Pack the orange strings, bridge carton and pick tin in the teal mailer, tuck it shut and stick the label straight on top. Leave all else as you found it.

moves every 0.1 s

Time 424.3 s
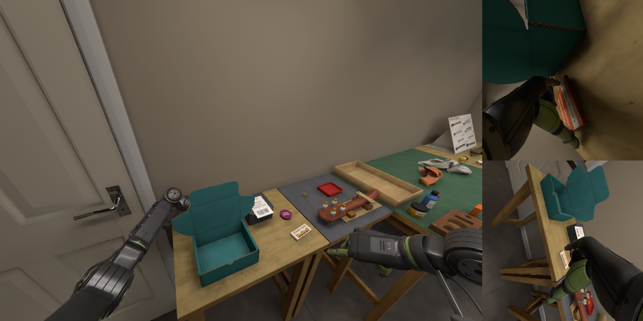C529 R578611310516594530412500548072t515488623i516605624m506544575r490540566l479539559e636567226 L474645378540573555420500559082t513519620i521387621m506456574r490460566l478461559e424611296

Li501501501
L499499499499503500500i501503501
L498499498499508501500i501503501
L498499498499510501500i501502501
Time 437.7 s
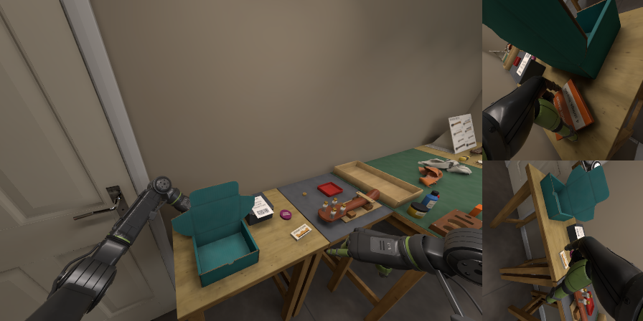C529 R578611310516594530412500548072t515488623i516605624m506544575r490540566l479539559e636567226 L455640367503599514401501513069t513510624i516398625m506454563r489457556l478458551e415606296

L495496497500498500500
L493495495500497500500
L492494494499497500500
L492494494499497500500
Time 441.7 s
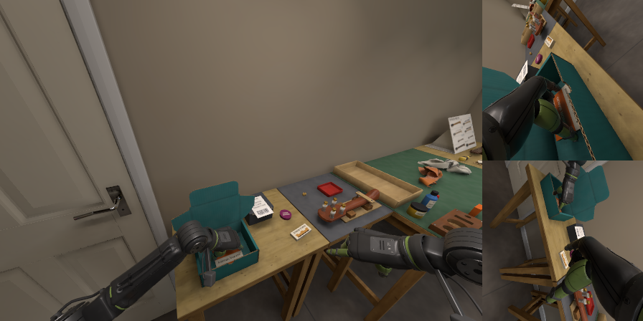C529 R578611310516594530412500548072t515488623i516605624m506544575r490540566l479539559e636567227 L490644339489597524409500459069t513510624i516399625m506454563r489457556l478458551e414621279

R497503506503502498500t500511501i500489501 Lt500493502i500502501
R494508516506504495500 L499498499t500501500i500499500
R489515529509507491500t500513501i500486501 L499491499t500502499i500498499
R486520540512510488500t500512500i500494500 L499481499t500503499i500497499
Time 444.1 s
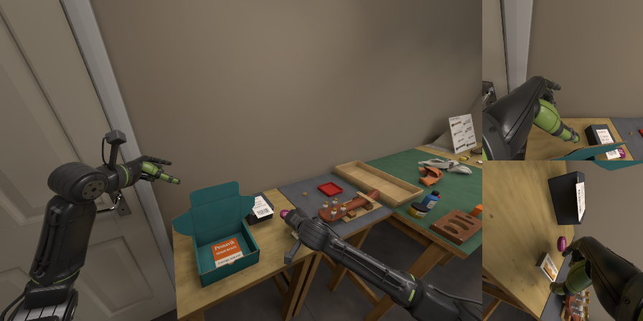C529 R563638359555577534447500585041t515508624i516585625m506544575r490540566l479539560e606601271 L446569359569554548556502417071t515512623i516395624m506456574r490460566l478461560e403610282

L499492509498493496500
hold
hold
L500499498
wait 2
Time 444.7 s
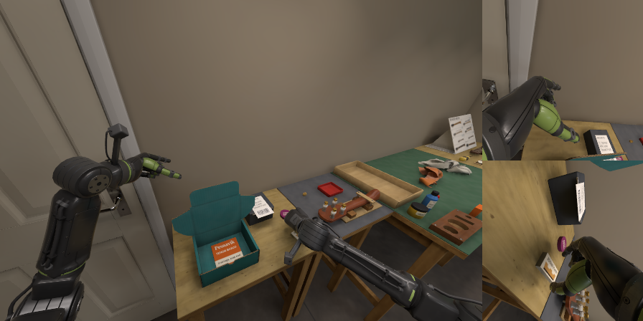C529 R563638359555577534447500585041t515508624i516585625m506544575r490540566l479539560e606601272 L446568361568553550559500419071t515512623i516395624m506456574r490460566l478461560e404609285

hold
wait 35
R503506500t500504500i500496500
R506512501t500512500i500488500
R506515501t500512500i500488500
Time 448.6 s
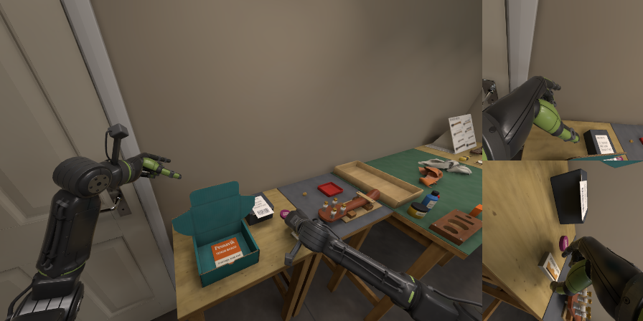C529 R564640359555577534447500585039t515510624i516583625m506544575r490540566l479539560e606602271 L446568361568553550559500419071t515512623i516395624m506456574r490460566l478461560e405609285

R504514500t500511500i500488500
R502511499t500509500i499490500
R501506499t500509500i499495500
R500502499t500499500i500499500
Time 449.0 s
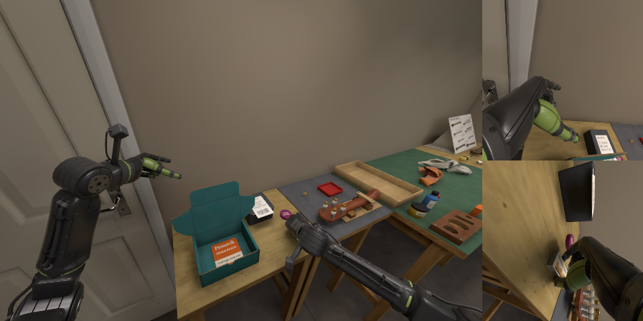C529 R566645360555576534447500585019t514522625i515570626m506544574r490540566l479539560e605604270 L446568361568553550559500419071t515512623i516395624m506456574r490460566l478461560e404609285

Rt501504498i501494498m500500499r500500499l500500499
Rt502509497i502488497m500500497r500500497l501500497
R501500499t502513497i502486496
Rm500500497r500500497
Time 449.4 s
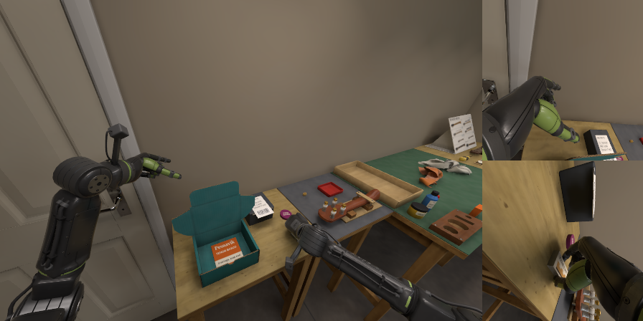C529 R565646360555576534447500585019t514522624i515568625m506544572r490540564l479539557e605604270 L446568361568553550559500419071t515512623i516395624m506456574r490460566l478461560e404609285

Rt502514497i502487497m500500497r500500497l501500497
Rm500500497
Rm500500497r500500497
Rm500500497r500500497l500500498
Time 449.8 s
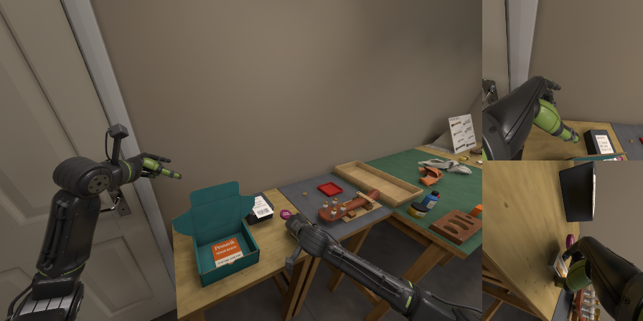C529 R566646360555576534447500585018t514523624i516568625m506544569r490540561l479539555e605604270 L446568361568553550559500419071t515512623i516395624m506456574r490460566l478461560e405609285

hold
Rm500500497r500501497l500501498
hold
Rm500500497l500501499
hold
Rm500501498r499501499l500501499
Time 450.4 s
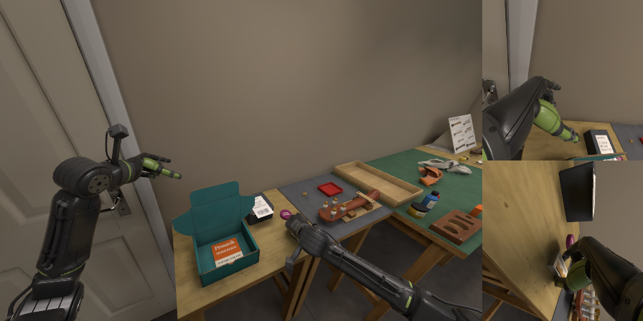C529 R566646360555576534447500585018t514523624i516568625m506544564r490541557l479540552e605604270 L446568361568553550559500419071t515512623i516395624m506456574r490460566l478461560e405609285

R501497499
R500493499
R494485498500497500500r500502499l500501499
R486480495499494501500
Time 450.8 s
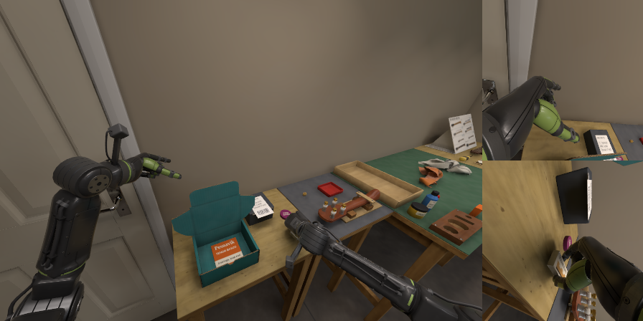C529 R564643359554577535446500584019t515523624i516568625m506545563r490542556l478542551e606603270 L446568361568553550559500419071t515512623i516395624m506456574r490460566l478461560e404609285

R475478492497491502500
R464479489496487502500e496489513
R455480487496484502500e494489514
R453482486496482502500
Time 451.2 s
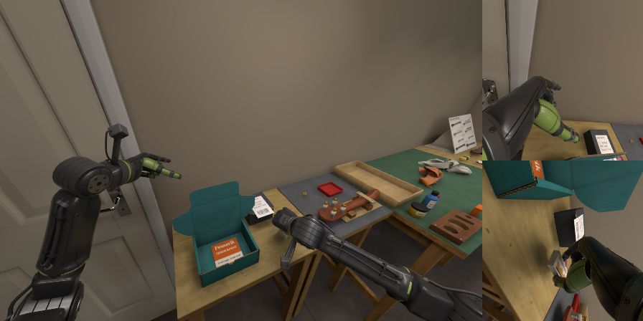C529 R547634355544580541429503570019t515523624i516568625m506545563r490543556l478542551e605599275 L446568361568553550559500419071t515512623i516395624m506456574r490460566l478461560e404609285

R452481485497482503500
R453481484497482503500
R453480484497482503500
R454480485497483503500
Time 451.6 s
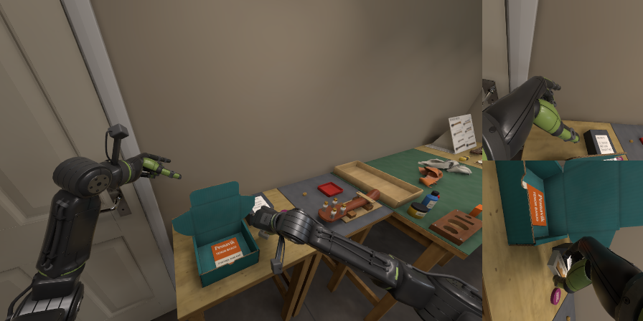C529 R525626349528584547413502549019t515523624i516568625m506545563r490543556l478542551e599596281 L446568361568553550559500419071t515512623i516395624m506456574r490460566l478461560e405609285

R453483485496483503500
R453486484495482503500
R455492484493482503500
R457498485493483503500
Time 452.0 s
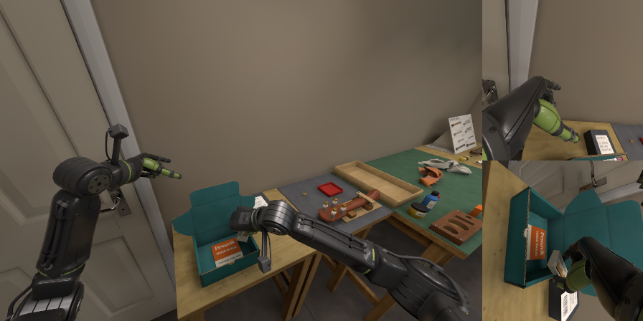C529 R507622344515588545404502527019t515523624i516568625m506545563r490543556l478542551e590593288 L446568361568553550559500419071t515512623i516395624m506456574r490460566l478461560e405609285

R467503488494487503500
R478504492495491502500
R489502496497495502500
Rt503513498
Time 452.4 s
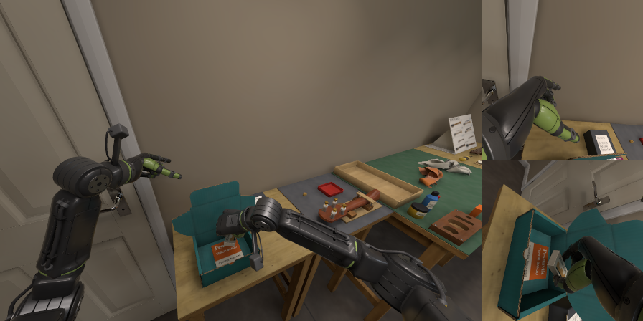C529 R496624341505591540401500513019t515523624i516568625m506545563r490543556l478542551e584593291 L446568361568553550559500419071t515512623i516395624m506456574r490460566l478461560e405609285

R501499498
hold
hold
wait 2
R502499499
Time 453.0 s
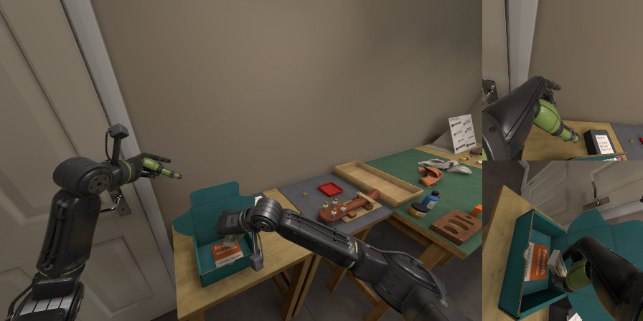C529 R496624340505591540401500513019t517523624i516568625m506545563r490543556l478542551e584593290 L446568361568553550559500419071t515512623i516395624m506456574r490460566l478461560e405609285

Rt500513497
hold
hold
hold
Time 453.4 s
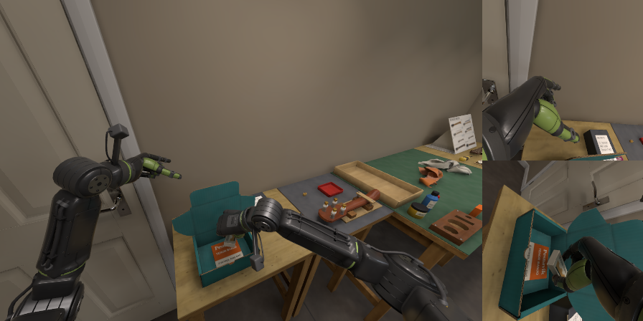C529 R496624340505591540401500513019t516523624i516568625m506545563r490543556l478542551e584593290 L446568361568553550559500419071t515512623i516395624m506456574r490460566l478461560e405609285

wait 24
Rt499513497i501486497
hold
hold
hold
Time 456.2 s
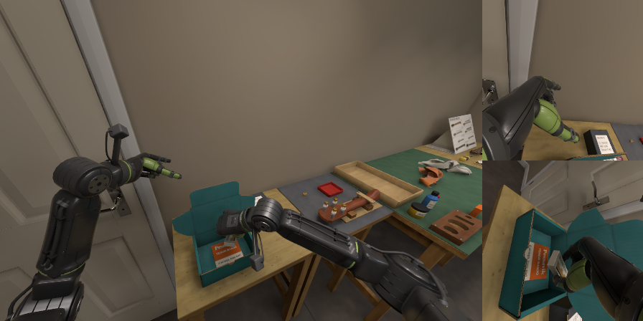C529 R496624340505591540401500513019t514523624i515568625m506545563r490543556l478542551e584593290 L446568361568553550559500419071t515512623i516395624m506456574r490460566l478461560e405609285

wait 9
Rt502513497i502486496
hold
hold
R501507500
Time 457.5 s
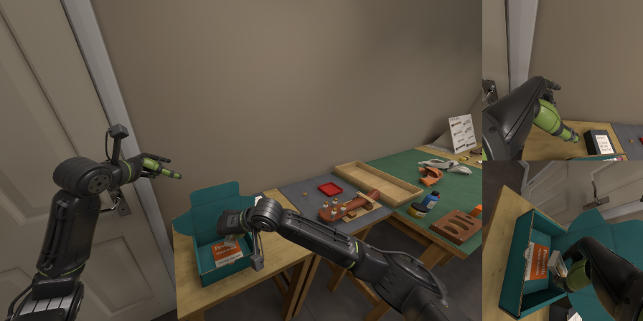C529 R496624340505591540401500513019t515522624i515568625m506545563r490543556l478542551e584593290 L446568361568553550559500419071t515512623i516395624m506456574r490460566l478461560e405609285

R502517501
R502527503
R502532503
R502530502
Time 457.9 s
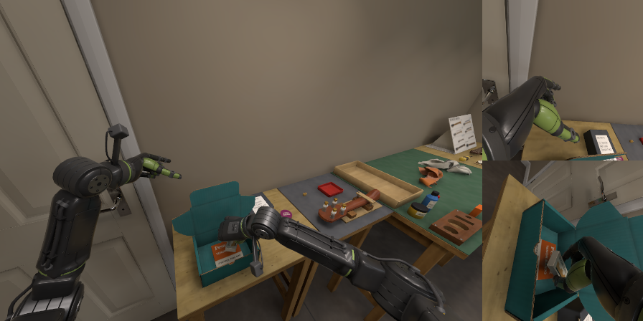C529 R496635342505592540401500513019t515522624i515568625m506545563r490543556l478542551e584598288 L446568361568553550559500419071t515512623i516395624m506456574r490460566l478461560e405609285

R502523501
R501515500
R501508499
hold
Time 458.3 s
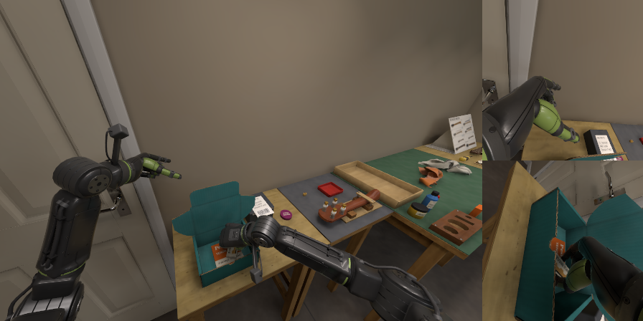C529 R497642343505591540401500513019t515522624i515568625m506545563r490543556l478542551e583602286 L446568361568553550559500419071t515512623i516395624m506456574r490460566l478461560e405609285

R501500499
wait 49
Rt501510498i501490498 L501499499
R501498499t500503499i500497499
R501491499t500499500i500501500
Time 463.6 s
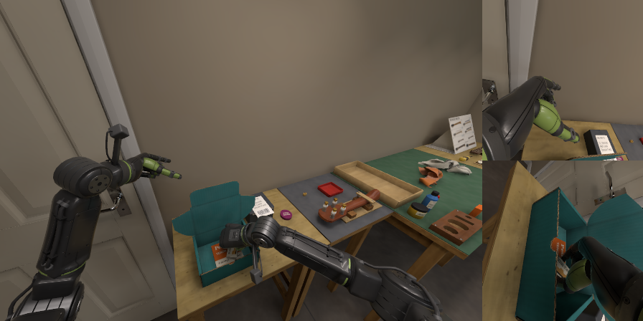C529 R497642342505591540401500513020t514521624i515568625m506545563r490543556l478542551e583602286 L446568361568553550559500419071t515512623i516395624m506456574r490460566l478461560e405609285

R501481498t500497500i500503500 L500499498
R502469498500501501500t500495500i500505500e504484508 L500499498
R506461499500504502500t500483500i500519500m500499505r500498504l500498503
R515463502501510505500t500479500i500524500m500499506r500499504l500499503
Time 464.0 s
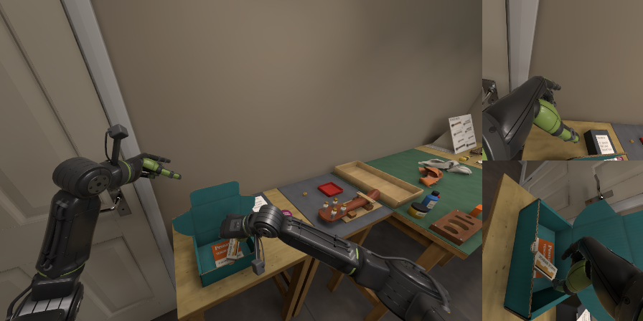C529 R498629342505591540402497517037t514511624i515581626m506544565r490542558l478541552e585596288 L446568361568553550559500419071t515512623i516395624m506456574r490460566l478461560e405609285

R526471506501516510500t500484500i500519500m500500506r500498507l501498506
R538482512500522515500m500500506l501499503
R545492516500527518500t501498500m500500505r500500504l501498503
R546498518499529520500m500499504r500500502l501499503 L502499499
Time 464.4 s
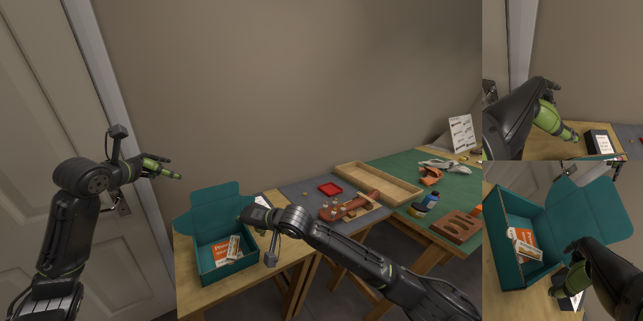C529 R512622347499591540413480545055t514499624i515595626m506544572r490541563l479539556e596600281 L446568361568553550559500419071t515512623i516395624m506456574r490460566l478461560e405609285

R545501519498528521500r500500502
R543503520496527522500m500500501l500500502
R541504522495527523500r500500502
R538505524493527522500
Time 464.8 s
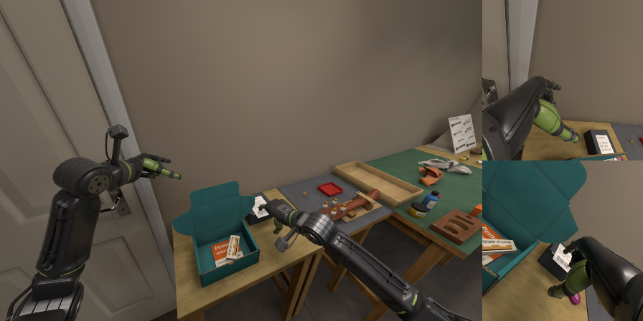C529 R532624358483591538455459579055t515499624i515595626m506544574r490541566l479539559e602609269 L446568361568553550559500419071t515512623i516395624m506456574r490460566l478461560e404609285

R536507526491526522500
R533508529489526522500
R532510530488526520500
R530513530486526519500
